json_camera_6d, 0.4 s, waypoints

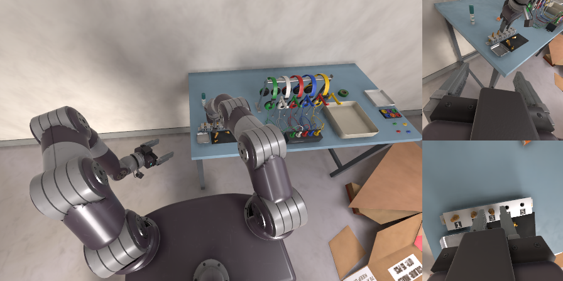R 39 -110 1000, 15 21 97, 97 -20 -11, 30. L -226 37 799, 58 -33 74, 75 57 -33, 94. Camera 842, 0 -54 -84
{"right": {"position": [0.039, -0.110, 1.000], "rotation": [-0.169, -0.958, 0.230, 0.974, -0.198, -0.111], "gripper": 0.030}, "left": {"position": [-0.226, 0.037, 0.799], "rotation": [0.316, -0.750, -0.581, 0.751, 0.571, -0.330], "gripper": 0.094}}

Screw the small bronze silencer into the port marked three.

{"right": {"position": [0.040, -0.118, 0.997], "rotation": [-0.380, -0.833, 0.402, 0.925, -0.332, 0.186], "gripper": 0.030}, "left": {"position": [-0.226, 0.037, 0.799], "rotation": [0.316, -0.750, -0.581, 0.751, 0.572, -0.330], "gripper": 0.094}}
